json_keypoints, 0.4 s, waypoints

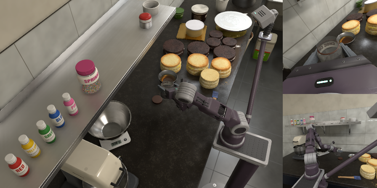R 540 -167 1029, 73 -55 -41, -65 -74 -16, 79. Camera 174 739 2071, 34 -57 -75, -89 -45 -6
{"arm": {"points": [452.5, -101.2, 1078.8, 571.9, -130.7, 1037.2, 507.2, -204.0, 1021.6]}}

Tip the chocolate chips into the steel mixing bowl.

{"arm": {"points": [489.8, -39.9, 1110.9, 612.5, -36.5, 1072.9, 572.6, -115.5, 1048.0]}}
